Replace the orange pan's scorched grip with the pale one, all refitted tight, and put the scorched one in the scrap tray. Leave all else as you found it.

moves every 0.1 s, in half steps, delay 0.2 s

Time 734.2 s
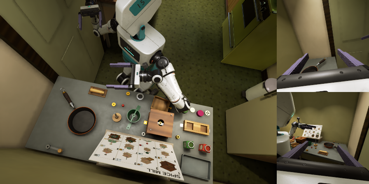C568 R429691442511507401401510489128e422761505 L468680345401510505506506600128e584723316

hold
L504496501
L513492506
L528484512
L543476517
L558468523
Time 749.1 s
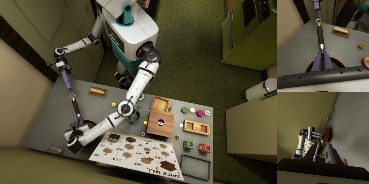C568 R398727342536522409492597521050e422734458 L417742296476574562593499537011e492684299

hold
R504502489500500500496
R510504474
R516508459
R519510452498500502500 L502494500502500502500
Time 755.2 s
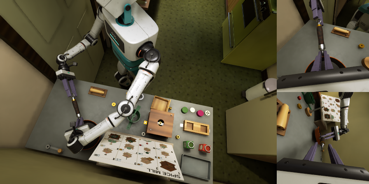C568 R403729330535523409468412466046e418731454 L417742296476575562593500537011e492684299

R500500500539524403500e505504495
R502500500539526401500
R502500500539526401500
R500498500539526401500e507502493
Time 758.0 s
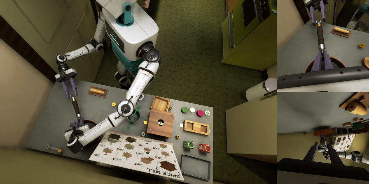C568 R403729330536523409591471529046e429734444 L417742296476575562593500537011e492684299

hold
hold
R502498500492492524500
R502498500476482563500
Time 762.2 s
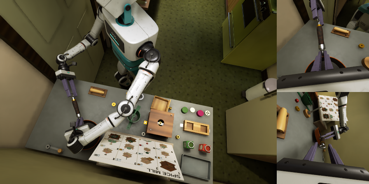C568 R403729331535523409467412465046e419731453 L417742296476574562593500537011e492684299

R500500500539526401500
R502500500539524401500
R500498500539524403500e507504493
R500498500539526403500
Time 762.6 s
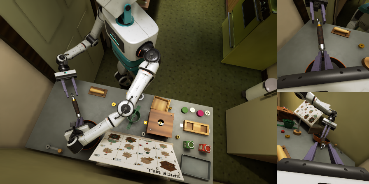C568 R403729331535523409411480460046e420732452 L417742296476575562593500537011e492684299

R500500502539526401500
R500500502539526401500
R500500500539524401500e509502492
R500500500539524401500
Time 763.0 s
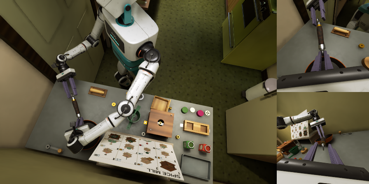C568 R403729331535523409419557483046e421733451 L417742296476574562593500537011e492684299

R502500500539526403500
R500500502541526402500e511504492
R500498500539524401500
R500500500539524401500
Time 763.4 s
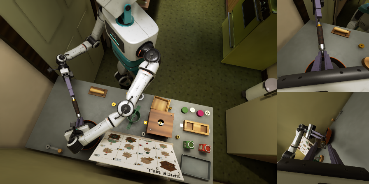C568 R403729331535523409481597517046e423733450 L417742296476575562593500537011e492684299

R500500500539526401500
R500500500539526403500e513504490
R502498500539524403500
R502500500539524401500
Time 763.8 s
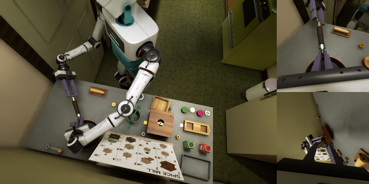C568 R403729331535523409555574540046e425734448 L417742296476575562593500537011e492684299

R500500502539524401500e512504488
R500500502535522415500
R500500500525516441500
R500498500513508468500
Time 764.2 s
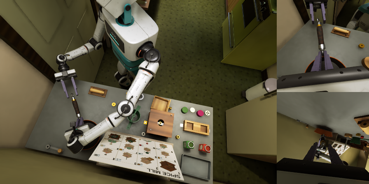C568 R403729331536522409593503537046e427734446 L417742296476575562593500537011e492684299

hold
R500498500500500498500
hold
R500500500500500500460
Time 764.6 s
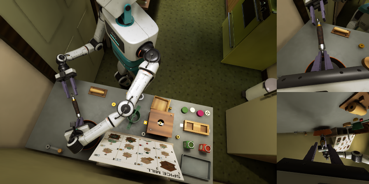C568 R403729331535523409592472529046e428735445 L417742296476575562593500537011e493684299

R500500500500500500460
R500500500500500500460
hold
R502500500500500500464
hold
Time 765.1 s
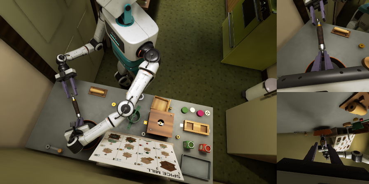C568 R403729331536523409591471529036e428735445 L417742296476575562593500537011e493684299

hold
hold
hold
hold
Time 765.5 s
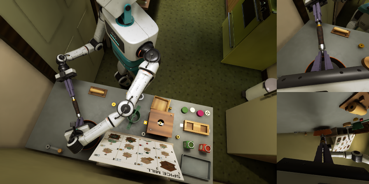C568 R403729331535523409591471529005e428735445 L417742296476574562593500536011e492684299

R500498500492494524500
R500498500476484563500
R500500500464478591500e491498508
R502500502461476597500
R502500502461476599500
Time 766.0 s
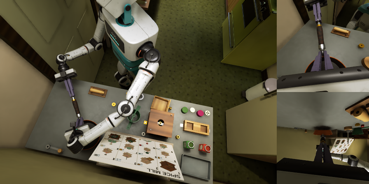C568 R403729330535523409593495535005e427734446 L417742296476574562593500537011e492684299

R500498500461474599500e489496508
R500498500461474599500
R500498500461474599500
R500500500461474599500
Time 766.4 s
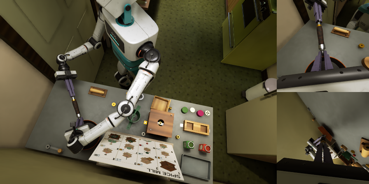C568 R403729331535523409568560541005e425734448 L417742296476574562593500537011e493684299

R500500500461474599500e493498505
R500498500461474599500
R502498500461476599500
R500498500461476599500
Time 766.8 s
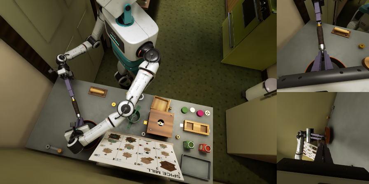C568 R403729331535523409489597520005e423733450 L417742296475574562593500537011e493684299

R500498500461474599500e494496503
R500498500461474599500
R502498500461476599500
R500500500461476597500
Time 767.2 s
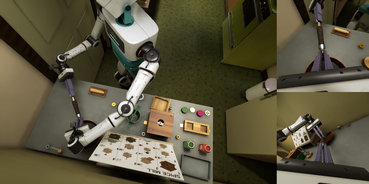C568 R403729331535523409424563486005e421733451 L417741296475574563593500537011e493684299

R500498500461474599500e494498501
R500498500461474599500
R502498500461476599500
R502498500461476599500
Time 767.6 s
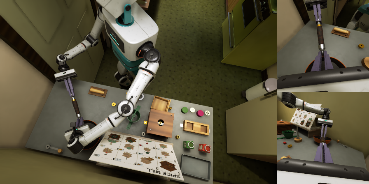C568 R403729331535522409409488461005e420732453 L417742296475574563593500537011e492684299

R502498500461474599500e496496501
R500498502467478584500
R499498506477486558500
R497498509487492532500
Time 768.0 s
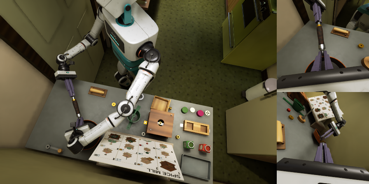C568 R403729331535523409453421462005e419731453 L417742296476574563593500536011e492684299

R497496507496496513500
R499498504
hold
hold
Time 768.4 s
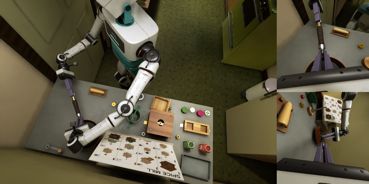C568 R403729331535523409481407469005e418731454 L417742296476574563593500536011e492684299

R500498502500500500540
R500498502500500500540
R498498502500500498540
R498498502500500498540
R500498502500500500540
R500502502502500500522
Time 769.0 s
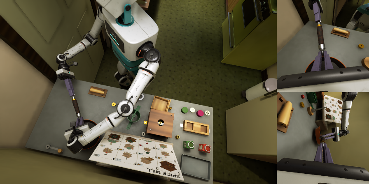C568 R403728331535523409481407469014e418731454 L417742296476574563593500536011e492684300

hold
R500500500500500500500
R500500500509506478500
R500500500524516437500
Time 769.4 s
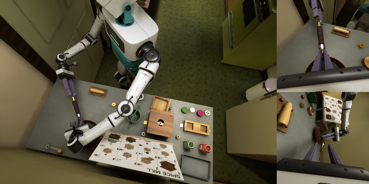C568 R403728332535523409481407469045e418731455 L417742296476575562593500537011e492684299

R500500502534522409500e507504495
R500498502537524403500
R502500500539524403500
R502500500539524401500e507502493
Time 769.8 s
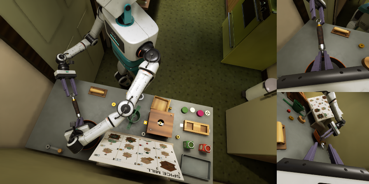C568 R402728332535523409436435459046e419731454 L417742296476575562593500537011e492684299

R500500500539526401500
R500500500541526400500
R500500500539526401500e505504495
R500500500539526403500
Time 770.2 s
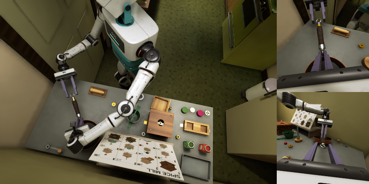C568 R402728332535523409407500464046e420732453 L417742296476574562593500537011e492684299

R502500502539524403500
R500498502539524401500e509504492
R500500500539526401500
R500500500539526401500
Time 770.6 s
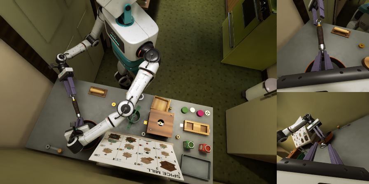C568 R402728332536523409438578495046e420732452 L417742296476574562593500537011e492684299

R500498500539524401500
R500498500539524403500e511502490
R500498500539526403500
R502500500539526401500
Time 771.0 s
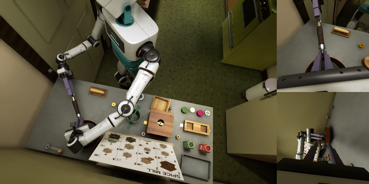C568 R402729332536523409500597524046e422733451 L417742296476574562593500537011e493684299

R500500500539524401500
R500500502539524401500e510504488
R500500502539524403500
R502500500541524402500
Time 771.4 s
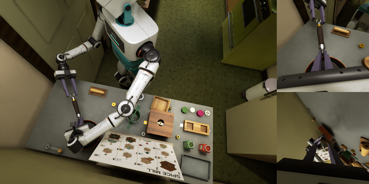C568 R402728332536522409575551542046e424734449 L417742296476575562593500537011e492684299

R502500498535522415500
R503500495523516442500e512502488
R503502495513508468500
hold
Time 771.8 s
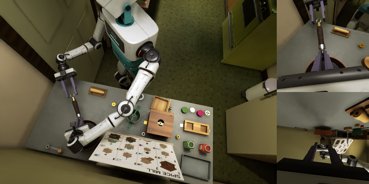C568 R403729331535523409593482532046e426734447 L417742296476575562593500537011e493684299

R500498500500500498500
hold
R500500500500500500460
R500500500500500500460
R500500500500500500460
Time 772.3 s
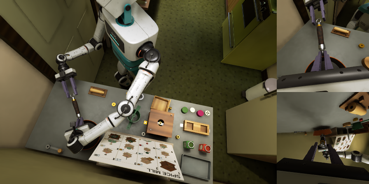C568 R403729331536523409591472529046e427734446 L417742296476575562593500537011e492684299

hold
R502500500500500500468
hold
R502500500492494524500
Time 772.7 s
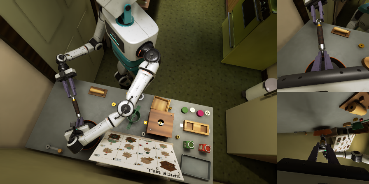C568 R403729331536523409591472529030e427734446 L417742296476575562593500537011e492684299

R502500500476484563500
R502500500466478589500
R500500500461476597500e491498508
R500498500461474599500
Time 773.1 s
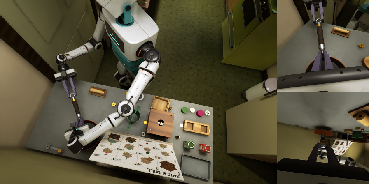C568 R403729331535523409593504537030e426734447 L417742296476575562593500537011e492684299

R500498500461474599500
R502498502461474599500
R500500502461476599500e495498505
R500498500461474599500
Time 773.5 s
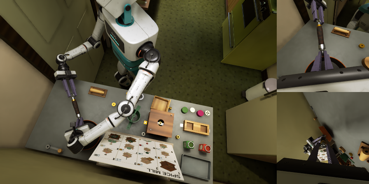C568 R403729331535523409553575540030e424733449 L417742296475574562593500537011e493684299

R500498500461474599500
R500498500461474599500
R500500500461474599500e494498503
R500498500461474599500
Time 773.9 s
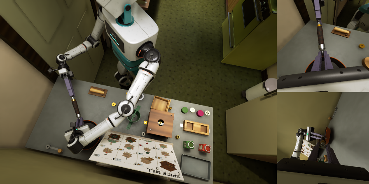C568 R403729331535523409489597520030e422733451 L417742295475574562593500537011e493684299

R500498500461476599500
R500498500461476599500
R500498500461474599500e496498503
R500498500461474599500
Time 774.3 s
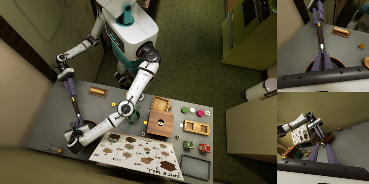C568 R403729331535523409424563486030e421732452 L417741295475574563593500537011e493684299

R502498500461476597500
R502498500461476597500
R502498500461474599500
R502498500461474599500e498498498
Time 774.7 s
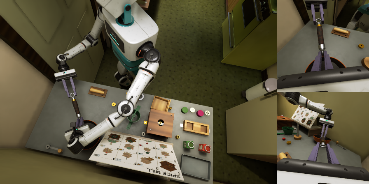C568 R403729331535523409411479460030e419732453 L417741296475574563593500537011e492684299

R502500500461474599500
R500498502467478584500
R499498506477484558500
R499498506487492534500
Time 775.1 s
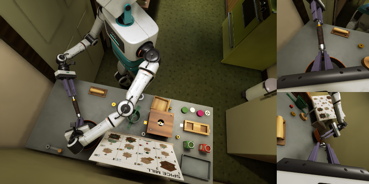C568 R403729331535523409460416463030e419731454 L417742296476574563593500536011e492684299

R499498506
R499498504498498502500
hold
hold
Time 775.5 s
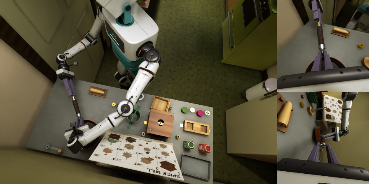C568 R403729331535523409481407469030e418731455 L417742296476574563593500536011e492684299

hold
R501498504500500498516
hold
hold
hold
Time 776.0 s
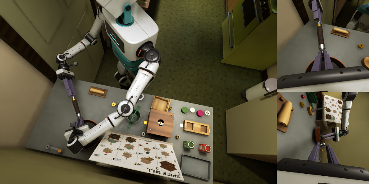C568 R402729332535523409481407469032e418731455 L417742296476574563593500536011e492684299

R500502502511506478500
R500500502526516437500
R500500500536522409500e507502493
R500500500537524403500
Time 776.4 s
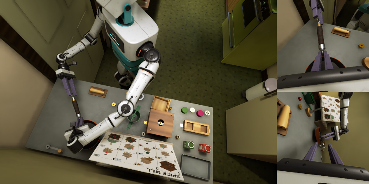C568 R402728332535523409468412465046e418731455 L417742296476575562593500537011e492684299

R500500500539526403500
R500500500539524401500
R500500500539524401500e507504493
R502500500539526401500
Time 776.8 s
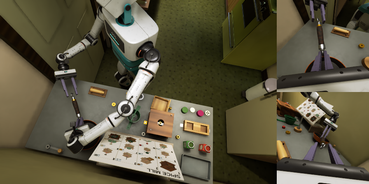C568 R402728332535523409414470459046e419731454 L417742296476575562593500537011e492684299

R502500500539526403500
R500498500539526403500
R500498500539526401500e507504493
R500500502539524401500
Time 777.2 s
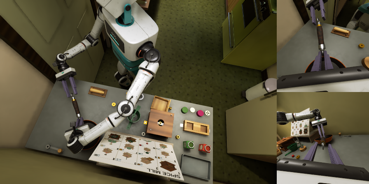C568 R403728332535523409411539475046e420732453 L417742296476574562593500537011e492684299

R502502502539524401500
R500498500539526401500e509502492
R500498500539526403500
R500500500539524403500
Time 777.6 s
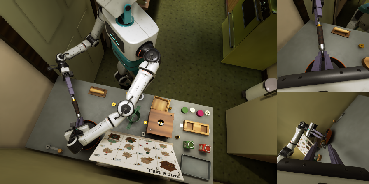C568 R402728332536523409471595513046e421733452 L417742296476575562593500537011e493684299

R500500500539524401500
R500498500539526401500e511504490
R500500500541526402500
R502500500539524403500
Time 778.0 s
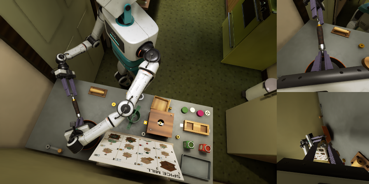C568 R402728332536522409546580538046e422733451 L417742296476575562593500537011e492684299

R500500500539524401500e511504490
R500500502539526401500
R502500500533522416500
R503500495523514442500
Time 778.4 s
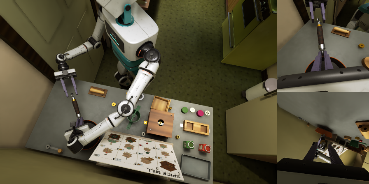C568 R402728332536523409591513539046e425734449 L417742296476575562593500537011e492684299

R503502493513508468500
R502500498506504487500
R502500500502500498500
hold
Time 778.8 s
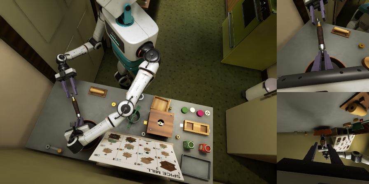C568 R403729331535523409592472528046e426734447 L417742296476575562593500537011e492684299

R500500500500500500460
R500500502500500500460
R500498502500500500460
R500498500500500500460
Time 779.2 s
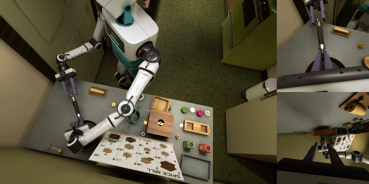C568 R403729331535523409591471528046e426734447 L417742296476575562593500537011e492684299

R500500500500500500479
hold
hold
hold
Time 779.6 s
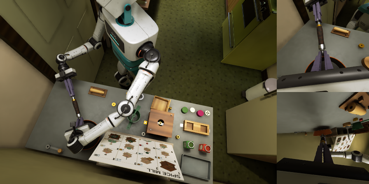C568 R403729331535523409591471528005e426734447 L417742296476575562593500536011e492684299

R502500500490494524500
R502500500474484563500e498500502
R500498500466476589500
R500498500461474597500
R502500500461474599500
